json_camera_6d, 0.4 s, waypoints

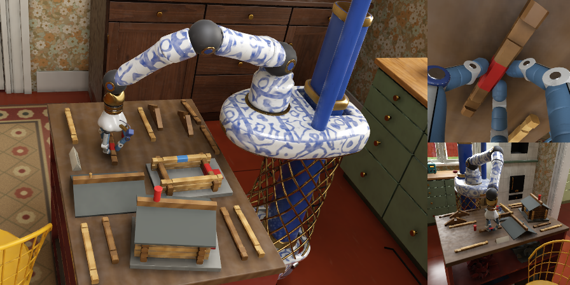R -343 17 1713, -17 80 57, -95 2 -31, 20, tips 0 -21 146, 14 9 145, -14 9 145. Base. Camera 1077, 17 -80 -57
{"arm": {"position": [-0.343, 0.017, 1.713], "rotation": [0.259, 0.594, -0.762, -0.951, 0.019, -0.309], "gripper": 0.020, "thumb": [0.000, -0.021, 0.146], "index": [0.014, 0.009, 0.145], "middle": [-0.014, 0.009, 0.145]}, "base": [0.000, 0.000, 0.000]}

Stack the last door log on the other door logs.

{"arm": {"position": [-0.290, -0.010, 1.680], "rotation": [0.262, 0.595, -0.760, -0.950, 0.022, -0.311], "gripper": 0.005, "thumb": [0.000, -0.015, 0.144], "index": [0.012, 0.007, 0.144], "middle": [-0.012, 0.007, 0.144]}, "base": [0.000, 0.000, 0.000]}
